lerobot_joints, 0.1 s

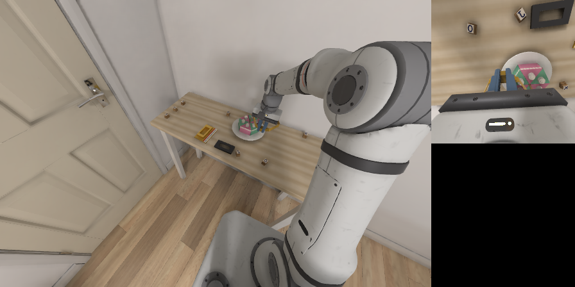R joints -24 21 103 0 55 28, 525 209 914, 1 0 -100, 6 100 0, 11. Torso joints 383. Base. Camera -9 184 1408, 56 28 -78, 45 -89 0
{"j1.pos": -24.2, "j2.pos": 21.1, "j3.pos": 103.0, "j4.pos": -0.3, "j5.pos": 55.3, "j6.pos": 28.0, "grip.pos": 10, "t1.pos": 383.0, "forward.pos": 0.0, "left.pos": 0.0, "turn_left.pos": 0.0}

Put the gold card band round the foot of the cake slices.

{"j1.pos": -29.1, "j2.pos": 24.4, "j3.pos": 98.7, "j4.pos": 0.0, "j5.pos": 56.1, "j6.pos": 32.6, "grip.pos": 8, "t1.pos": 383.0, "forward.pos": -0.2, "left.pos": 0.0, "turn_left.pos": 0.0}
